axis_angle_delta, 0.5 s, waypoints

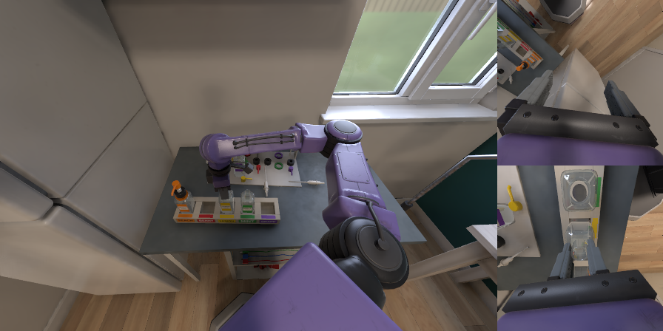R 441 -193 153, 1 0 -100, -87 48 -1, 27. L 380 250 533, 0 0 -100, 0 100 0, 94. Base. Head -38 46. Camera 114 -49 652, 55 -43 -72, -61 -79 0

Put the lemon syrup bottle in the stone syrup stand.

right position: 0.0 0.0 -1.0; gripper: 2.2
left position: -0.1 -0.1 0.0
base: 0.0 0.0 0.0
head: 0.3 -0.1
